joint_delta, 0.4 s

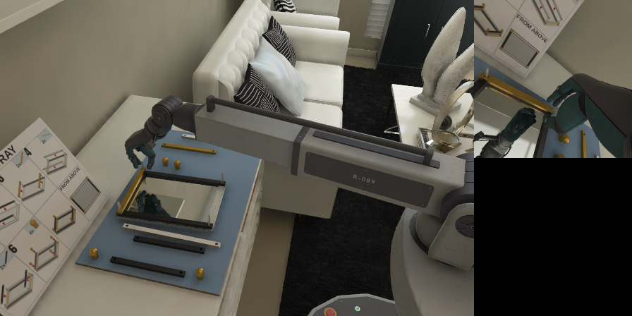R joints 9 87 237 4 -54 -8, 842 -82 91, -5 -4 -100, 100 -5 -4, 24, tips 15 28 122, 23 67 123, 6 67 123, -9 32 79, -18 32 70. Torso joints 614. Base. Camera 326 692 839, 22 -75 -63, -96 -29 2

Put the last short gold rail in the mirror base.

R516499500333477794500t500500500i500500500m500500500r500500500l500500501 B500500500
